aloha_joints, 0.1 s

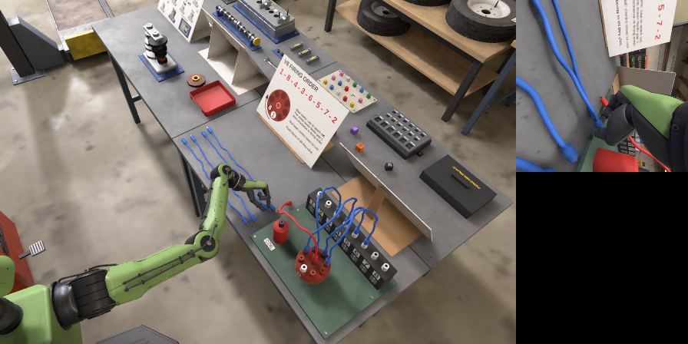R joints 21 62 59 -96 28, 291 -751 865, -70 -14 -70, 21 -98 -1, 2, tips 15 36 123, 16 60 125, 7 44 64, -10 42 56. Torso joints 600. Base. Camera -376 -445 2113, 54 -22 -81, -38 -93 0
[0.370, 1.088, 1.026, -1.680, 0.494, 0.02, 0.015, 0.036, 0.123, 0.016, 0.060, 0.125, 0.007, 0.044, 0.064, -0.010, 0.042, 0.056, 0.600, 0.000, 0.000, 0.000]

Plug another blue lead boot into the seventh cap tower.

[0.479, 1.135, 1.074, -1.764, 0.329, 0.00, 0.018, 0.053, 0.116, 0.019, 0.041, 0.117, 0.007, 0.044, 0.063, -0.010, 0.043, 0.055, 0.600, 0.000, 0.000, 0.000]
